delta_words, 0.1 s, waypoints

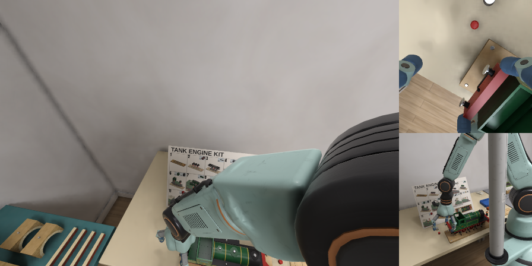R -71 617 154, -13 99 2, 98 13 -16, 94, tips 0 -61 146, 46 24 147, -46 24 147. Base. Camera 716, 0 63 78, 100 0 0

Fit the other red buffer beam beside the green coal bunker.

R left 1 down 5 tipaway 0 close 15t500501501i492499499m508499499 B499500500
